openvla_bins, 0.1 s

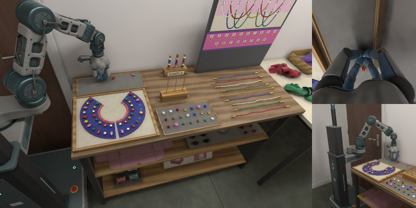R -316 -160 1139, -8 63 77, 51 -64 57, 7, tips 0 -13 158, 13 0 158, 0 13 158, -13 0 158. Base. Camera 787, 7 -67 -74

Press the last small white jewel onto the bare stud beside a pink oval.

128 128 128 127 128 128 10 128 128 128 127 128 127 128 128 128 128 128 128 128 128 128
